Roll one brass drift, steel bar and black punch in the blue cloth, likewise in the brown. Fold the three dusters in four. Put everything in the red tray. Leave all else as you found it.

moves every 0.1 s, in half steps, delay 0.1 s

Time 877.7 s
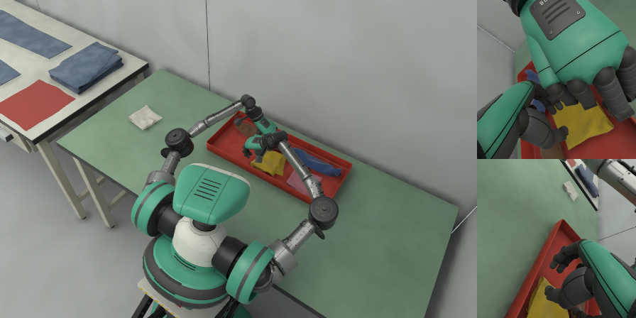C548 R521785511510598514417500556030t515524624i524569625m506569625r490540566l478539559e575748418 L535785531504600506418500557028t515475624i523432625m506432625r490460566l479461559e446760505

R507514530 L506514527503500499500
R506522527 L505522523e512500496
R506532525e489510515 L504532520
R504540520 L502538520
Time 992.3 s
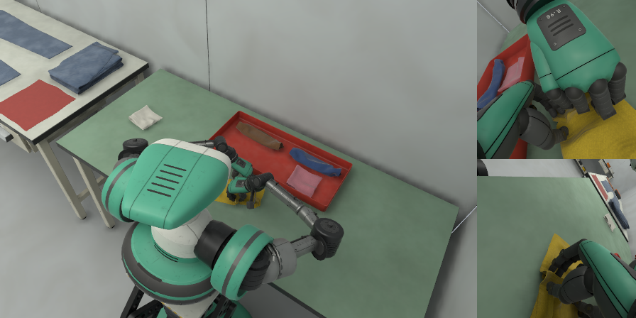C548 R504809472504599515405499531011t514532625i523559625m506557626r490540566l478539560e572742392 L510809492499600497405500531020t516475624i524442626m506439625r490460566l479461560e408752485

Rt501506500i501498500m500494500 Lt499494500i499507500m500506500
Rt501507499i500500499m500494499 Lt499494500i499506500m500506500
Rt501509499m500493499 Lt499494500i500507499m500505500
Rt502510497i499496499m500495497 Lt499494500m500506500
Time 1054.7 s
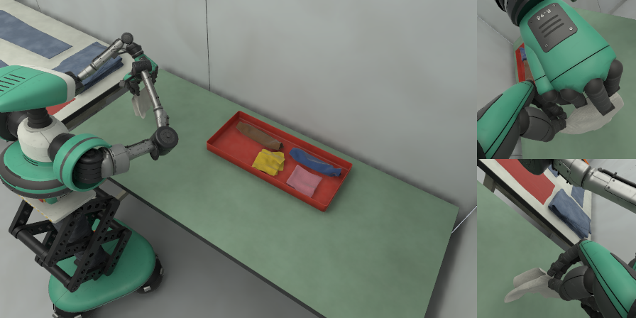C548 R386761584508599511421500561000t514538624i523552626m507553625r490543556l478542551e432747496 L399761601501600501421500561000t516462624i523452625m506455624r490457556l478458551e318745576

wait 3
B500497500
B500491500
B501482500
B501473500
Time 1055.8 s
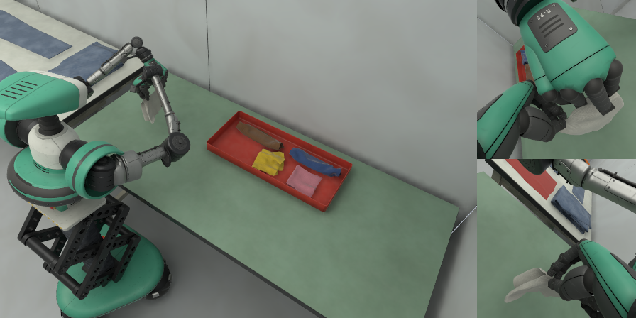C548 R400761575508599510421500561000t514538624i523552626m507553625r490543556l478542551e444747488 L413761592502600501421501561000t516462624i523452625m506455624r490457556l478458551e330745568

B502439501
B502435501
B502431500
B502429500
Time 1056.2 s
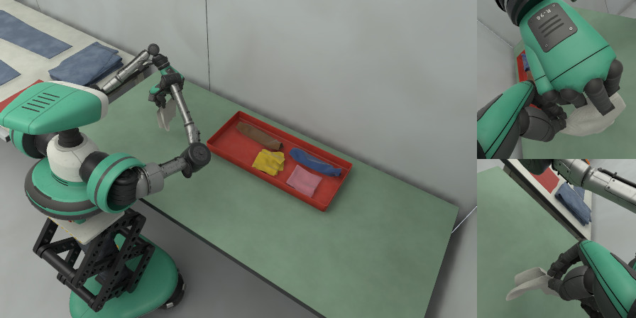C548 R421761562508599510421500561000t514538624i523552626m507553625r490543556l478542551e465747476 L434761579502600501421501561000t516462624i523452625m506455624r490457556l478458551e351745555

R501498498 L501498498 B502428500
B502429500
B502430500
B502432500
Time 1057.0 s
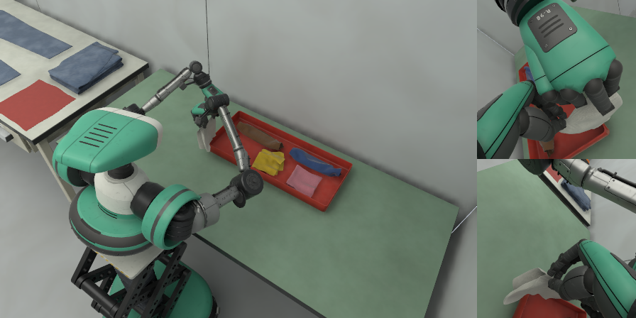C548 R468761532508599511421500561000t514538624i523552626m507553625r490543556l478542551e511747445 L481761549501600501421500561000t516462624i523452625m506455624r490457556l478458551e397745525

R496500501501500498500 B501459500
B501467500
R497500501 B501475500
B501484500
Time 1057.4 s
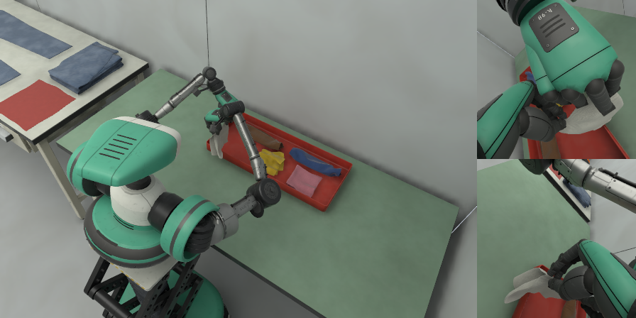C548 R481761523509599511421500561000t514538624i523552626m507553625r490543556l478542551e526747436 L494761540501600501421500561000t516462624i523452625m506455624r490457556l478458551e412745516

hold
hold
hold
hold
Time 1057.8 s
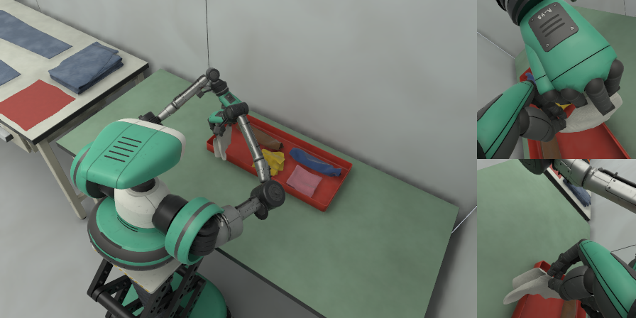C548 R483761522509599511421500561000t514538624i523552626m507553625r490543556l478542551e530747434 L496761539501600501421500561000t516462624i523452625m506455624r490457556l478458551e415745513

hold
hold
hold
hold
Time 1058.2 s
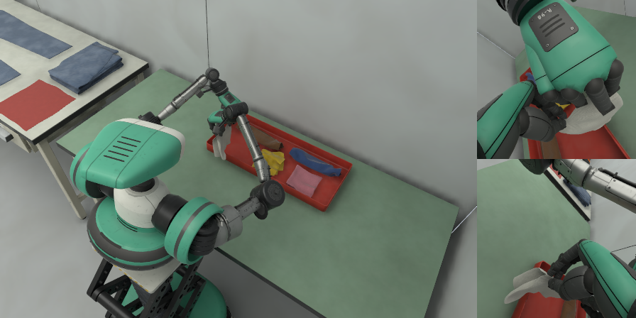C548 R483761522509599511421500561000t514538624i523552626m507553625r490543556l478542551e529747434 L496761539501600501421500561000t516462624i523452625m506455624r490457556l478458551e415745514

hold
hold
hold
hold
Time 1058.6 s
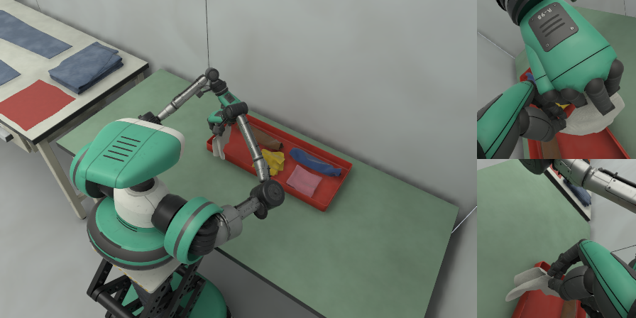C548 R483761522509599511421500561000t514538624i523552626m507553625r490543556l478542551e529747434 L496761539501600501421500561000t516462624i523452625m506455624r490457556l478458551e415745514

hold
hold
hold
R500498500 L500498500
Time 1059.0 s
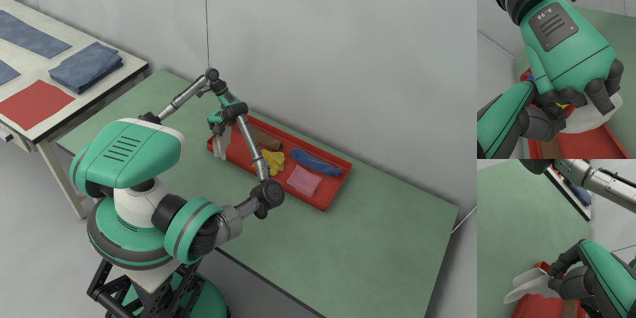C548 R483761522509599511421500561000t514538624i523552626m507553625r490543556l478542551e529747434 L496761539501600501421500561000t516462624i523452625m506455624r490457556l478458551e415745514

R498496499e501504504 L500496500e501504503
Re504510508 Le502512507
Re507516511 L498498499e503520510
Re508520515 Le504524512
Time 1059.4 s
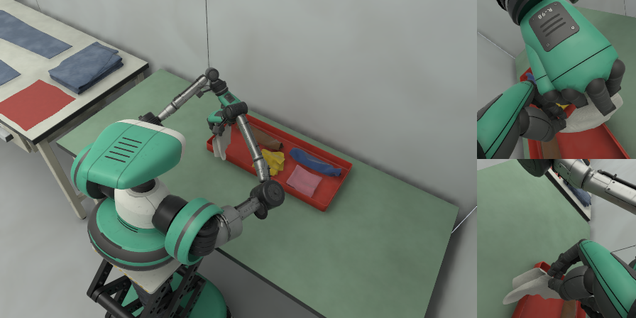C548 R483761522509599511421500561000t514538624i523552626m507553625r490543556l478542551e530748435 L496761539501600501421500561000t516462624i523452625m506455624r490457556l478458551e416746514

R501494498e507522517 Le508526515
Re508526520 Le509530516
Re507526522 Le511530516
R498498499e507528523 Le511532516
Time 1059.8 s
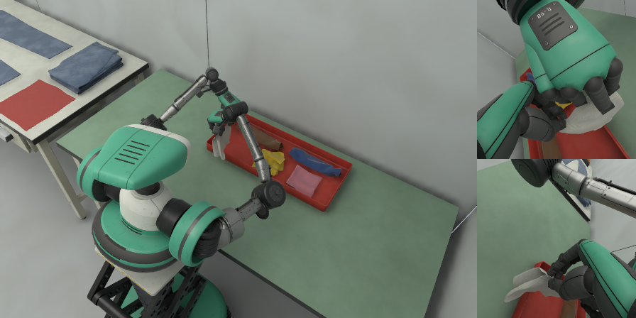C548 R483761522509599511421500561000t514538624i523552626m507553625r490543556l478542551e531753438 L496761539501600501421501561000t516462624i523452625m506455624r490457556l478458551e417752517

Re507528523 Le511530516
R498498499e507526523 Le511528516
Re506522521 L499498497e512524515
R501500498e504520518 L499500497i493519490e511522512
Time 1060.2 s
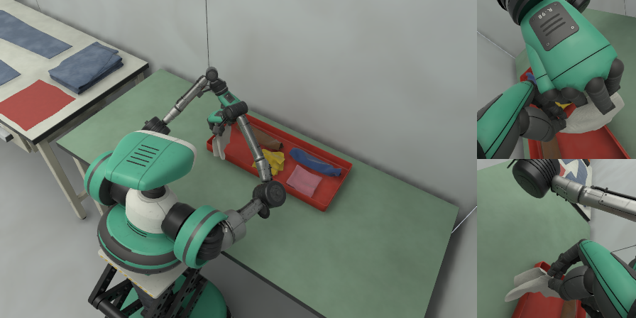C548 R483761522509599511421500561000t514538624i523552626m507553625r490543556l478542551e533759443 L496761539502600501421501561000t516462624i523452625m506455624r490457556l478458551e419758520

R501500498e504516514 Le508516509
Re503512510 L500502500
hold
hold
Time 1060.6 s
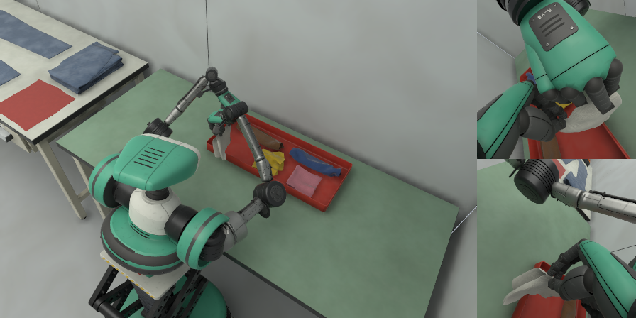C548 R483761522509599511421500561000t514538624i523552626m507553625r490543556l478542551e533762446 L496761539502600501421501561000t517462624i525453625m506456623r490457556l478458551e421762523

hold
hold
hold
hold
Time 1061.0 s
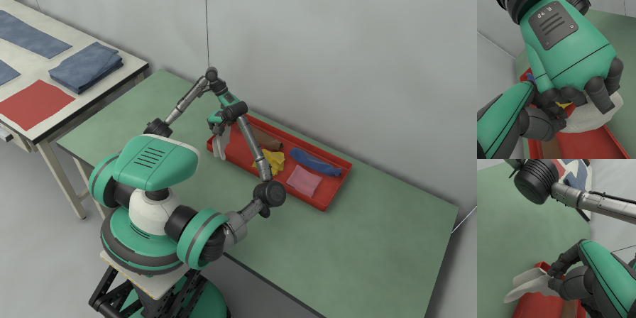C548 R483761522509599511421500561000t514538624i523552626m507553625r490543556l478542551e533762446 L496761539502600501421501561000t517462624i525453625m506456623r490457556l478458551e421762523

hold
hold
hold
hold
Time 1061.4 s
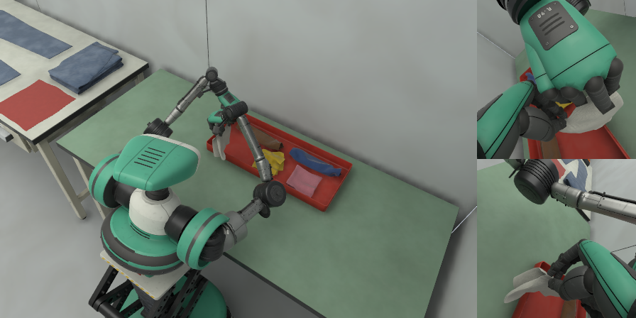C548 R483761522509599511421500561000t514538624i523552626m507553625r490543556l478542551e533762446 L496761539502600501421501561000t517462624i525453625m506456623r490457556l478458551e421762523

hold
hold
hold
hold
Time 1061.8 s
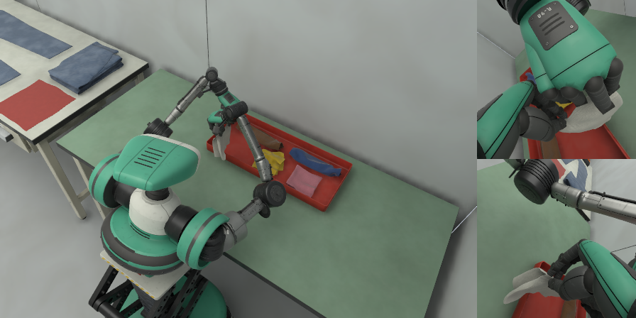C548 R483761522509599511421500561000t514538624i523552626m507553625r490543556l478542551e533762446 L496761539502600501421501561000t517462624i525453625m506456623r490457556l478458551e421762523

hold
R503500503 L503500503
R510500508503500499500 L510500508503500499500e499488502
R516500514503498497500 L517500512e499478502
R523500518504498495500 L521500518503498497500e504476499
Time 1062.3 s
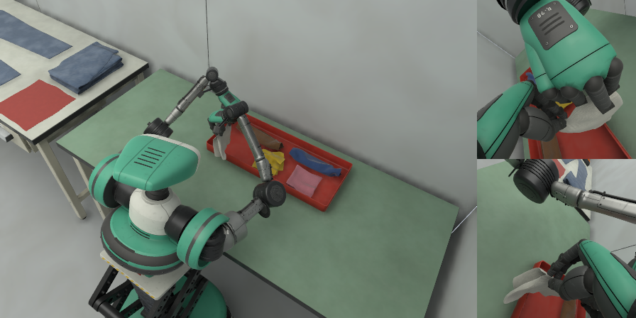C548 R484761523509599511421500561000t514538624i523552626m507553625r490543556l478542551e533762446 L497761540502600501421501561000t517462624i525453625m506456623r490457556l478458551e421761523

R529500520506498496500 L528500522504498495500e508474496
R533502522506498494500 L532502524506498494500e510470497
R535504522506498494500 L534502524506498494500e510468497
R535502522506498494500 L535502522506498494500e513470494
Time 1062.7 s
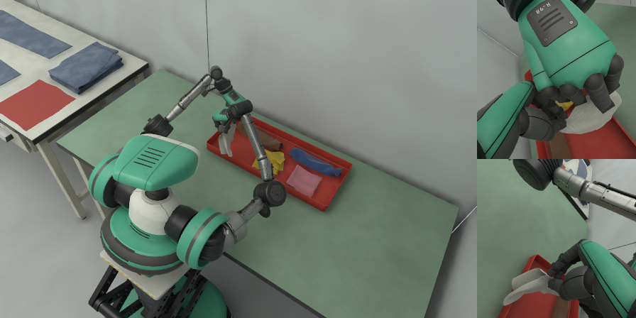C548 R490762527512598515420501560000t514538624i523552626m507553625r490543556l478542551e534761446 L502762544504600504420501560000t517462624i525453625m506456623r490457556l478458551e423755522

R534502518508498494500 L533504520506498494500e518476491
R533502515509498492500 L532504517506498494500
R532504511507498492500 L532504513506496494500
R531506508506498494500 L530506510506496494500
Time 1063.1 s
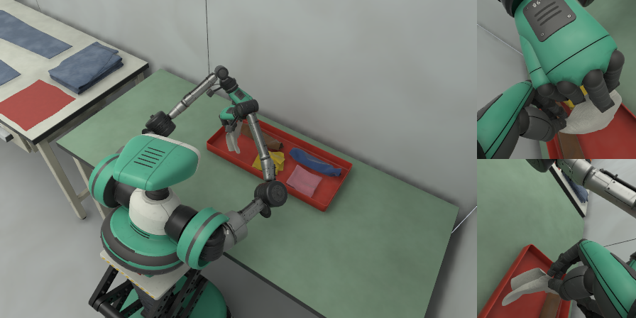C548 R497762531516597520419501559000t514538624i523552626m507553625r490543556l478542551e534761445 L509762549508599508419502559000t517462624i525453625m506456623r490457556l478458551e426750520

R528506505506498494500 L528506505506498494500
R527506501506498494500 L527506503506498494500
R525506496506498494500 L524506498504498495500
R523508493504498495500 L523508493504498495500
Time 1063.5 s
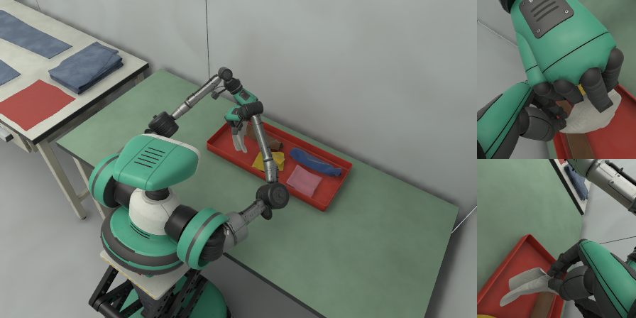C548 R503764533520595524418503558000t514537624i523552626m507553625r490543556l478542551e536762443 L515764550512598513418503558000t517462624i525453625m506457623r490457556l478458551e429749518

R524510491502498494500 L522510491501498496500
R524514491 L522514491499500496500
R523518489499500496500 L524520491499500496500
R523522489499500496500 L525524489499498496500
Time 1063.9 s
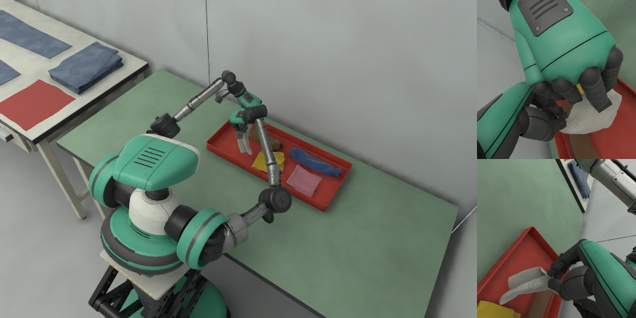C548 R508766531523594526418504557000t514537624i523552626m507553625r490543556l478542551e538763440 L520766549515598514418504557000t517462624i525453625m506457623r490457556l478458551e431750517

R525526487499498496500 L525526487
R525528487499498496500 L525526489499500496500
R523526489499500496500 L523526489499500496500
R518522489 L518522489
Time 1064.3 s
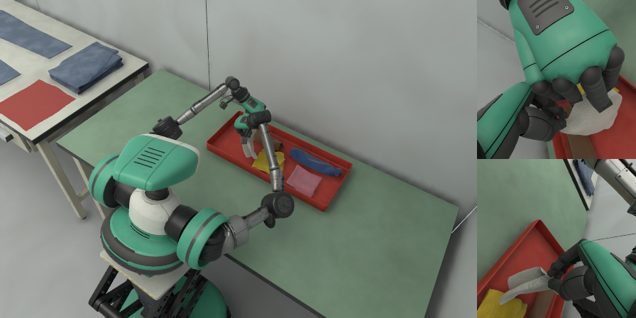C548 R513771529526593526418507556000t514537624i523552626m507553625r490543556l478542551e541766436 L525771547517598513418507556000t517462624i525453625m506457623r490457556l478458551e433753516

R511516491501500498500 L513516492
R508510494 L508510494499500497500
R505504497 L505506497
hold
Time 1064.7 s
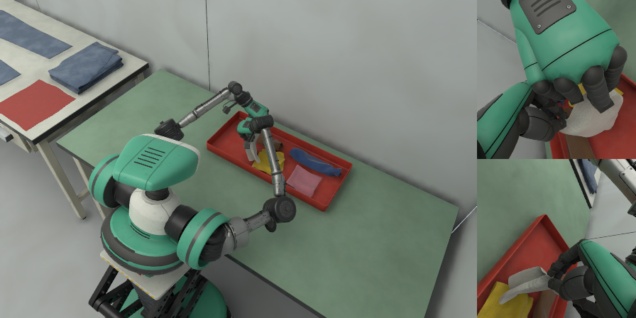C548 R516775527527592527418508556000t514537624i523552626m507553625r490543556l478542551e542769433 L529775545518597513418508556000t517462624i525453625m506457623r490457556l478458551e434756515

hold
R499498497
hold
hold
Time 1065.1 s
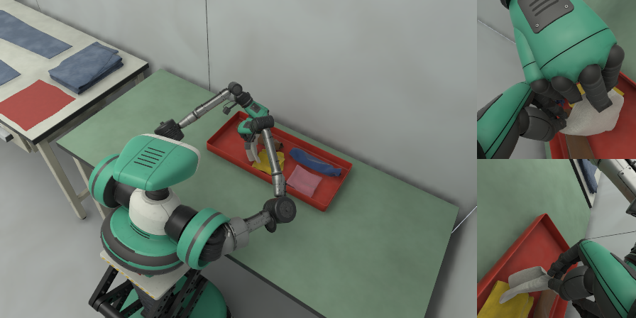C548 R517775527527593526418508556000t514537624i523552626m507553625r490543556l478542551e542769433 L529775545519597512418509556000t517462624i525453625m506457623r490457556l478458551e434756515

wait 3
R498502499499500497500 L498502499
R498508499 L498508499498500499500
R497512501497500497500 L497514501
R497516501496500499500 L496516501496500499500
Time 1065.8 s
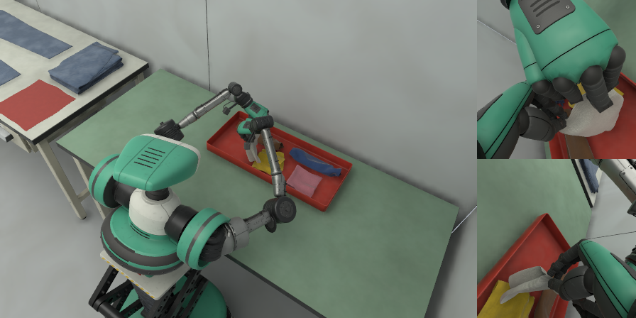C548 R517776527528592526418509556000t514537624i523552626m507553625r490543556l478542551e542769433 L529776545519597512418509556000t517462624i525453625m506457623r490457556l478458551e434757515

R493516502496500499500 L493516502497500497500
R490518503495500496500 L490516505495500496500
R485516508495500496500 L486516510495500496500
R479512512495500496500 L481514513495500496500
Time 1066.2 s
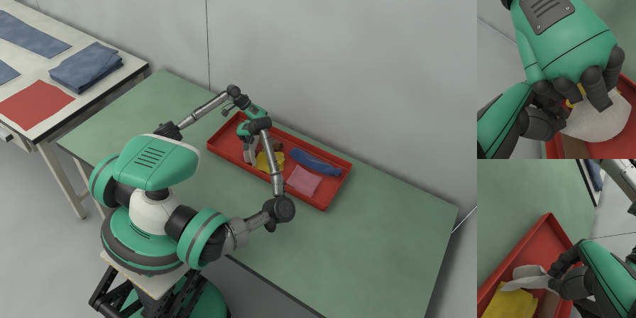C548 R516779527529593523418512556000t513538624i523552625m507553626r490543556l478542551e541770434 L528779545521597509418512556000t517462624i525453625m506457623r490457556l478458551e432760517

R473510516495500496500 L476512515495500496500
R471510518496500494500 L471510518493500496500
R473510518496500494500 L471510518494500494500
R473512516495500496500 L473512516496500494500
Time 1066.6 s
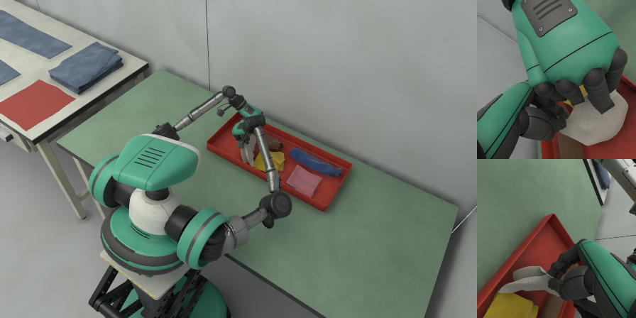C548 R511782530532593520418517555000t513538624i523552625m507553626r490543556l478542551e538769439 L523782548523597506418516555000t517462624i525453625m506457623r490457556l478458551e428764519

R476512515495502496500 L475512517495500496500
R474514514495502496500 L476514515494502498500
R476514515495500496500 L476516515494502498500
R476516515495500496500 L478516514495500496500
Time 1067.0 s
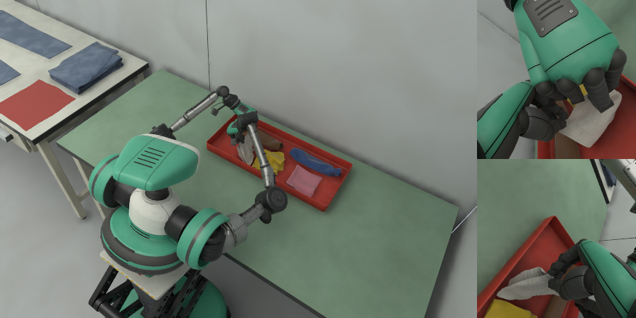C548 R506785533535592516419521555000t513538624i523552625m507553626r490543556l478542551e535768443 L518785551526596502419521555000t517462624i525453625m506457623r490457556l478458551e424768520

R478516514495500496500 L478518514495500496500
R478518514494500498500 L478516514494500498500
R478518514496500499500 L478518514494502498500
R479518512496502499500 L478518514
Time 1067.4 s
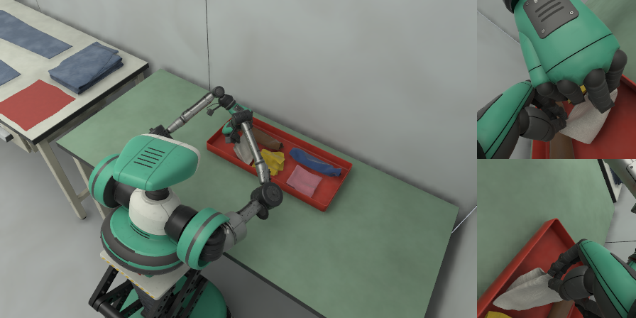C548 R502788536537592512420525554000t514538624i523552625m507553626r490543556l478542551e531767447 L514788554528596498420525554000t517462624i525453625m506457623r490457556l478458551e421771521

R479520512496502499500 L480520514496500499500
R481520513496500499500 L481520513494500498500e484506505
R481520513497500497500 L481522513
R481520513497500497500 L481522513496500499500
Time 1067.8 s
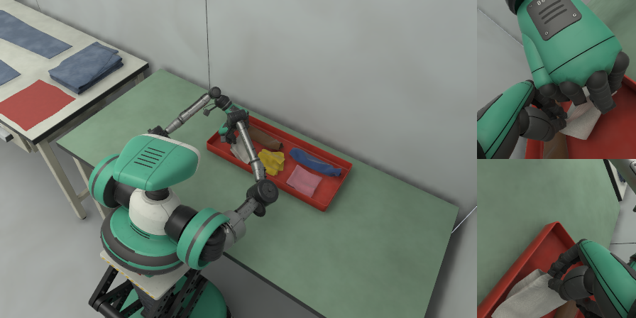C548 R498792539538592509420528554000t514538624i523552625m507553626r490543556l478542551e527768450 L510792557530595495420528554000t517462624i525453625m506457623r490457556l478458551e418772522

R481522513496500499500 L483520513496500499500
R484522511496500499500 L484522511497502497500
R484524511496502499500 L484522511497502497500
R484524509 L484524509496500499500
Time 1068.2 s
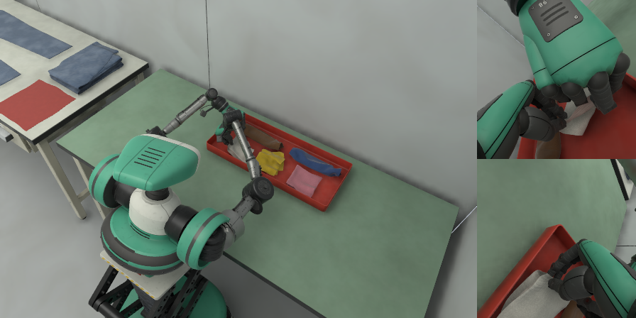C548 R494797542540592507421530553000t514538624i523552625m507553626r490543556l478542551e523768453 L506797559531595492421530554000t517462624i525453625m506457623r490457556l478458551e416774522

R485522508498500499500 L486522510
R487520508498500499500 L487522508
R489516507e492496506 L489518507498500499500
R492514506 L492514506
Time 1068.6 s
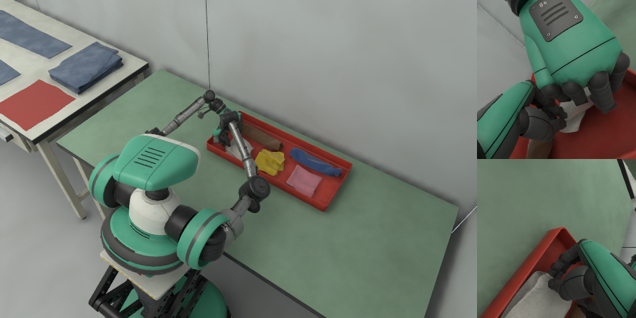C548 R491802543540591505421532553000t514538624i523552625m507553626r490543556l478542551e520769455 L503802561531594490421531553000t517462624i525453625m506457623r490457556l478458551e415775522

R494510504500500500500 L494510504
R495508503 L496508501
R497504501 L497504501
hold
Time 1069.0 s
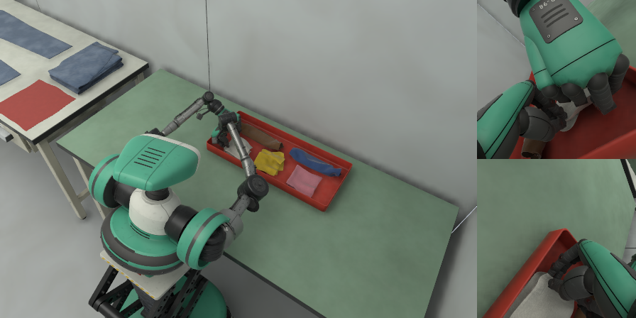C548 R490804544540591504422532553000t514538624i523552625m507553626r490543556l478542551e519769456 L502804562532594490421532553000t517462624i525453625m506457623r490457556l478458551e415776522

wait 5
R498498499
hold
hold
hold
R498498499499500502500 L498500499499500502500
R498498499501498503500 L497498501501500504500
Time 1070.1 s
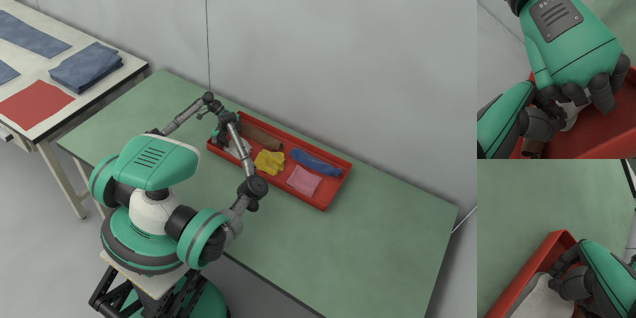C548 R490804545540591504422532553000t514538624i523552625m507553626r490543556l478542551e519769456 L502804562532594490421532553000t517462624i525453625m506457623r490457556l478458551e415776522

R497496501504498506500 L495496503504498506500
R497496501508496509500 L495496503508496509500
R496496501507496511500 L492496504507494511500
R496496501507496511500 L492496504507496511500
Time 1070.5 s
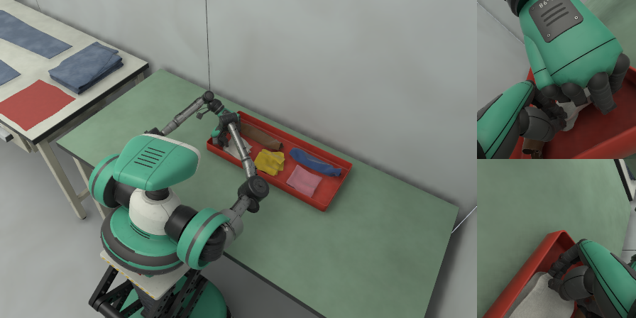C548 R489804545537593507420528553000t514538624i523552625m507553626r490543556l478542551e520770455 L501804563528596492420527553000t517462624i525453625m506457623r490457556l478458551e414776522

R497498501507496511500 L492498504507496511500
R497498501507496511500 L495498503507496511500
R497498501505494510500 L494498504507494511500
R497498501505494510500 L494498504505494510500
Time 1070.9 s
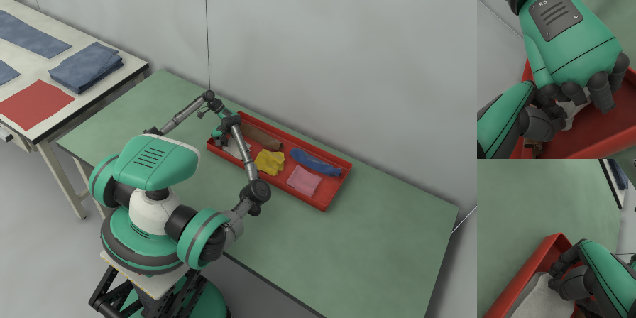C548 R488804546529595513416519551000t514538624i523552625m507553626r490543556l478542551e521773453 L499804564520598498416519551000t517462624i525453625m506457623r490457556l478458551e413775523

R497500501507496511500 L492498504505494510500
R497500501507496511500 L493500502505496510500
R497502501505494510500 L495500503507496511500
R497500501505494510500 L495500503507496511500
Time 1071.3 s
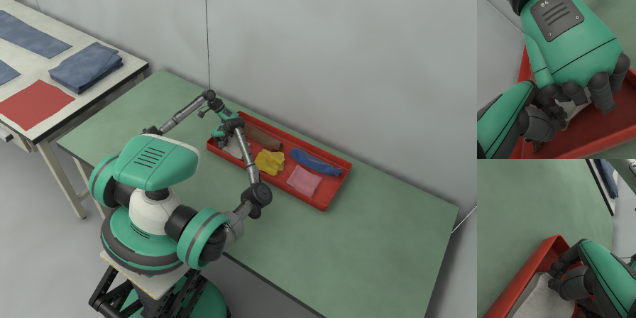C548 R487804546522596518413511549000t514538624i523552625m507553626r490543556l478542551e523775451 L498804565513599502413510548000t517462624i525452625m506457623r490457556l478458551e412774524

R497500501506496508500m498480488 L495500503506496508500
R500500500504498506500 L497502501503498505500
R500500500 L500500500501498503500
hold
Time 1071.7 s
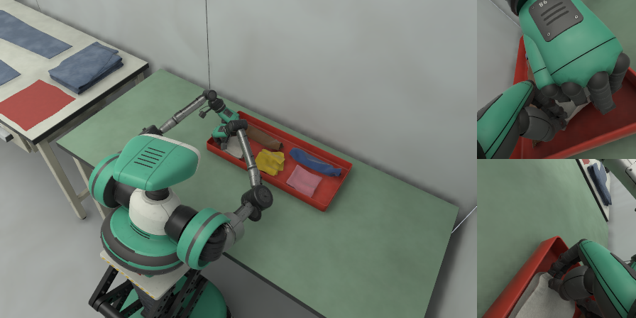C548 R486804547515596521412504546000t513538624i523552625m506553626r490543556l478542551e523777450 L496804566507600506412504547000t517461624i525452625m506457623r490457556l478458551e412773524

hold
hold
Rt506535482i497483492m499483490r500500501 Lt503466482i493516492m498511492r500500501
Rt504519492i499495497m500494495r500498503l501498502 Lt500482492i498500499m500499498r500501502l500501501
Rt502499499i502508500m500507499r500499505l501497505 Lt498502499i499489501m501484501r500501505l500501504
